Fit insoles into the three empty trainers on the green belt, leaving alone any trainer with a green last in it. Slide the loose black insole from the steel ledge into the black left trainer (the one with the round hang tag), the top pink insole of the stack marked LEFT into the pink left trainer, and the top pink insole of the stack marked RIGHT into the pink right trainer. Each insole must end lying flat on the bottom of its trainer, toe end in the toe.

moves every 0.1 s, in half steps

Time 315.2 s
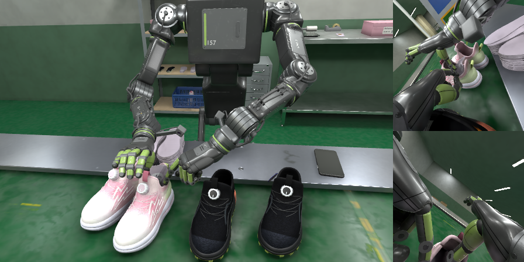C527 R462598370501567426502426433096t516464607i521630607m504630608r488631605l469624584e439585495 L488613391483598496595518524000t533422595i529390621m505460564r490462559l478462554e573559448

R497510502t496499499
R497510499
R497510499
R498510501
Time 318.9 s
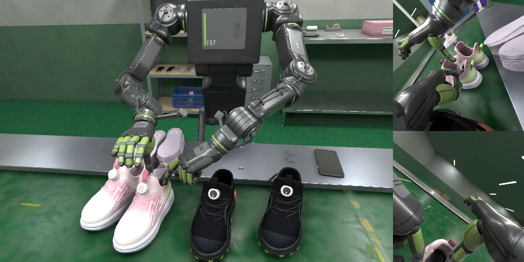C527 R463591375499576435500435424096t515464606i521630607m504630608r488631605l469624584e430578493 L487613391483598496595518524000t533422595i529391622m505460564r490462559l478462554e573559448

R511516507
R509514506
R505508504
L505516504
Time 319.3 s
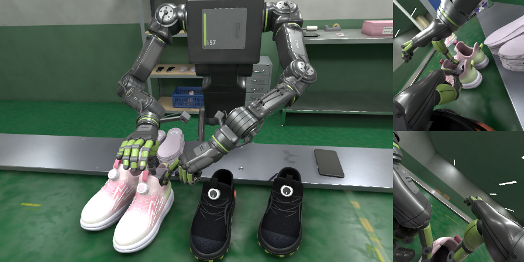C527 R465594376499576434500434424096t515464606i521630607m504630608r488631605l469624584e431580495 L487613391483598496595518524000t533422595i529390621m505460564r490462559l478462554e573559448

hold
L505518504
hold
R501504502
R500508500 L505516504
R500510500 Li498509503
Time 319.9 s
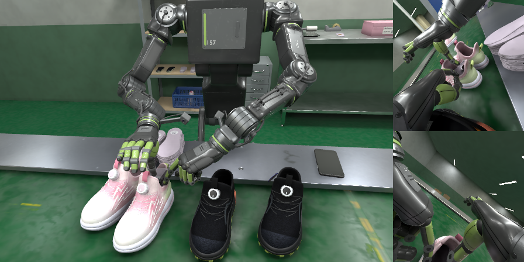C527 R465595376499576435499435424096t515464606i521630607m504630608r488631605l469624584e432580495 L487613391483598496595518524000t533422595i529390621m505460564r490462559l478462554e573559448

R500508500 L505518504
R500508500
R500510500 L505516504
R500510500e499498498
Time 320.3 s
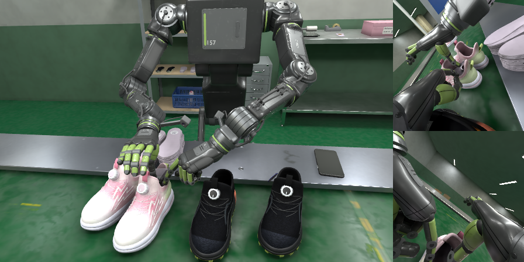C527 R465597375499576434499434424096t515464606i521630607m504630608r488631605l469624584e433581495 L487613391483598496595518524000t533422595i528390621m505460564r490462559l478462554e573559448

R500510500e499498498
R499512498
R500516500 Li499508503
R500516500
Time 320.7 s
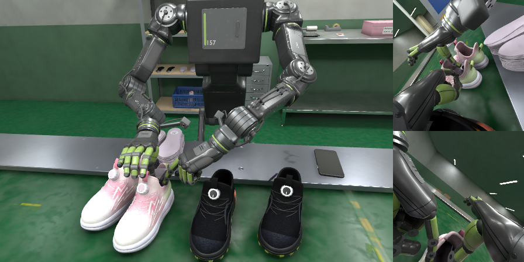C527 R464598375499576435499435424096t514464606i521630607m504630608r488631605l469624584e432580495 L487613391483598496595518524000t533422595i528390622m505460564r490462559l478462554e573559448

R502518499t502500501
R502518499
R502520499t503500501
R501522497t504500501 Li500508502
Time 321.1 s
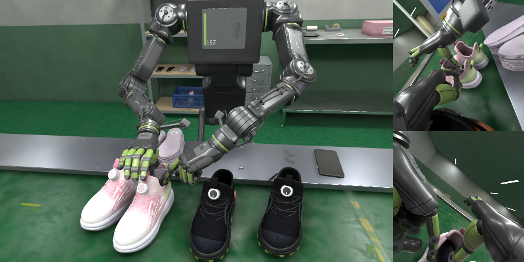C527 R464599375499577436500436423096t513463605i521630607m504630608r488631605l469624584e433580494 L488613391483598496595517524000t533422595i528390622m505460564r490462559l478462554e573559448

R500500500497500499500t505500501 L504518502
hold
R502498499t505500501 Li500509503
Li499509503
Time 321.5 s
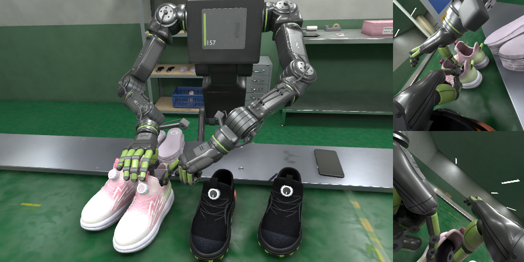C527 R464599375499577436500436423096t515463606i521630607m504630608r488631605l469624584e432580494 L488613391483598496595518524000t533422595i529390621m505460564r490462559l478462554e573559448

hold
hold
R504494500496502498500 Li499509503
R506488498t504500500
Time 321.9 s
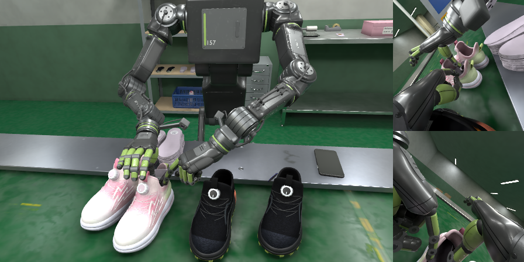C527 R464599375499577436500436423096t515464607i521630607m504630608r488631605l469624584e432580495 L488613391483598496595518524000t533422595i529390621m505460564r490462559l478462554e573559448

R505482497
R504482495497502499500t503500499
R505490490t499500499 Li498509503
R508496483t498500500
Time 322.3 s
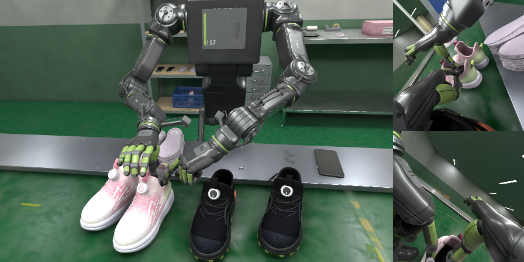C527 R465596374499576435499435424096t518463606i521630607m504630608r488631605l469624584e433580493 L488613391483598496595518524000t533422595i529390621m505460564r490462559l478462554e573559448

R511500479t498501501
R511500476
R509502480t500502502
Rt502502502
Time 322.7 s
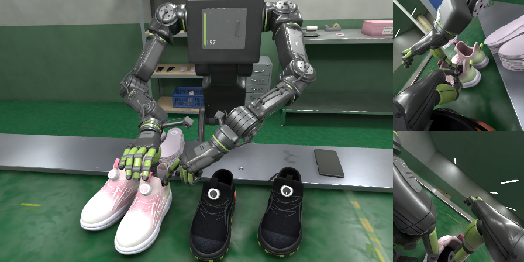C527 R467596371499577436499436423096t513463604i521630607m504630608r488631605l469624584e435579490 L488613391483598496595518525000t533422595i526390621m505460564r490462559l478462554e573559448

R503502489494502499500t503502503 Li502509503
R500502493
Rt504502503 Li501509503
R502502499 L504510502i499507503
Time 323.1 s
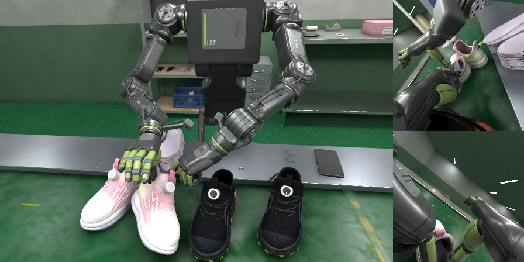C527 R467597370499576435498435424096t515463606i521630607m504630608r488631605l469624584e436579490 L488614391484599497596516524000t533422595i531393622m505460564r490462559l478462554e573560448

R503504501t502502502 L504508502i498506502
R502508499 L504510502
R501510497 L506512501i497506502
R501510497 L504512500
